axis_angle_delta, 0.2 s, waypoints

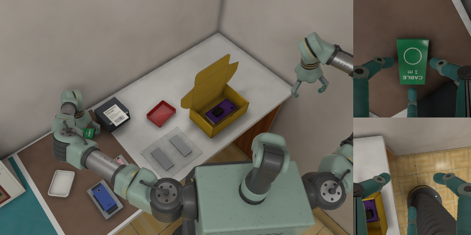R 486 -345 296, 7 -30 -95, -100 1 -8, 85, tips 0 -51 147, 43 25 147, -43 25 147. L 509 569 23, 0 0 -100, 91 41 0, 72, tips 0 43 146, 38 -22 146, -39 -22 146. Base. Camera -229 213 1195, 56 -4 -83, -7 -100 0

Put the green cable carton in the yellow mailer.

right position: 0.0 0.0 0.0; gripper: 8.5; thumb: 0.0 0.0 0.0; index: 0.0 0.1 0.0; middle: 0.0 0.1 0.0
left position: 0.0 0.1 -0.9; rotation: 0.33 -0.94 -0.07 0.2; gripper: 6.4; thumb: 0.0 -0.4 0.0; index: -0.4 0.2 0.0; middle: 0.4 0.2 0.0
base: 0.0 0.0 0.0
